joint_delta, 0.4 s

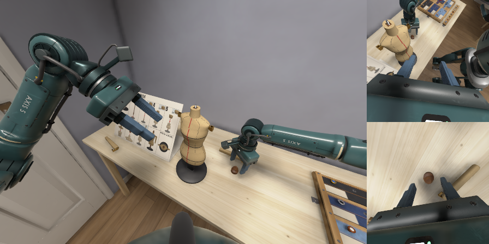R joints 75 51 -93 99 -101 77 -56, 457 -246 58, -1 0 -100, 96 28 -1, 62. L joints 66 38 -33 119 -72 93 -19, 358 72 365, -7 -70 -71, -99 12 -1, 61. Torso joints 396. Base. Camera 116 0 558, 80 0 -60, -1 -100 0

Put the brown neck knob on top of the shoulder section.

R459480487458472454490497 B500500500
